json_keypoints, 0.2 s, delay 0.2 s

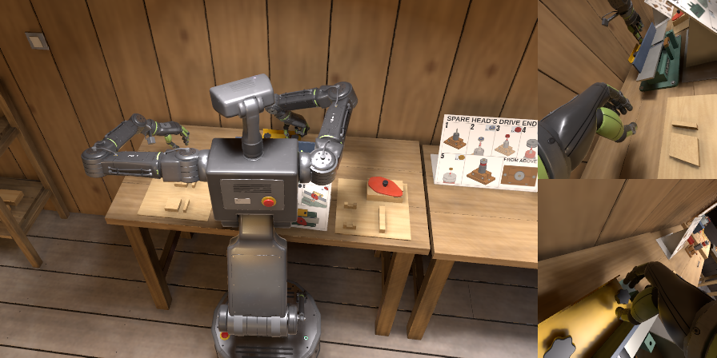R 492 -122 149, -2 5 -100, 38 -93 -5, 48, tips 14 16 124, 23 79 126, 6 78 125, -10 41 61, -22 40 56. L 402 352 168, 13 -23 -97, -48 84 -26, 24, tips 15 -27 124, 21 -66 126, 5 -66 125, -13 -67 121, -27 -68 110. Base. Camera -1079 -141 1501, 69 6 -72, 5 -100 -3
{"right": {"points": [494.6, -127.4, 269.1, 479.0, -90.2, 151.1, 504.5, -152.8, 147.4], "thumb": [14.4, 16.1, 124.3], "index": [23.3, 79.4, 125.5], "middle": [6.4, 78.4, 125.0], "ring": [-10.0, 41.1, 60.9], "little": [-21.8, 40.1, 56.2]}, "left": {"points": [386.4, 379.0, 284.0, 391.3, 370.2, 162.5, 412.4, 333.4, 173.9], "thumb": [15.2, -27.1, 123.8], "index": [20.9, -66.2, 125.7], "middle": [4.5, -65.8, 124.8], "ring": [-12.7, -66.7, 121.3], "little": [-27.3, -68.4, 109.5]}, "base": [0.0, 0.0, 0.000]}

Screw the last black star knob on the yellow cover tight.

{"right": {"points": [498.3, -124.1, 270.4, 459.3, -112.9, 152.5, 524.2, -131.7, 148.7], "thumb": [14.6, 16.1, 124.3], "index": [23.4, 78.1, 125.6], "middle": [6.4, 79.3, 125.1], "ring": [-10.0, 40.4, 64.9], "little": [-21.6, 39.8, 58.9]}, "left": {"points": [386.2, 378.9, 283.8, 390.9, 370.3, 162.1, 412.2, 333.2, 173.6], "thumb": [15.2, -27.2, 123.8], "middle": [4.5, -65.9, 124.8], "ring": [-12.8, -66.3, 121.2], "little": [-27.4, -68.5, 109.5]}, "base": [0.0, -0.1, 0.000]}
